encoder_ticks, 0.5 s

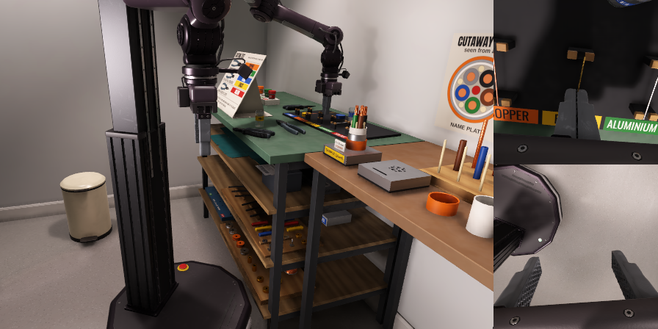R joints 60 84 -105 134 -56 -32 102, 224 -284 981, 0 0 -100, 49 -87 0, 75. L joints 33 59 -47 59 -69 -17 116, 441 504 909, -1 0 -100, 63 -77 0, 0. Torso joints 931. Base. Camera 485 -910 1187, -24 91 -35, 97 26 2
2725,2999,851,3571,1411,1680,3204,75,2424,2716,1516,2718,1268,1854,3362,0,931,0,0,2048

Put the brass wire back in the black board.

2725,3000,851,3571,1412,1680,3203,75,2424,2684,1503,2665,1301,1853,3328,0,931,0,0,2048
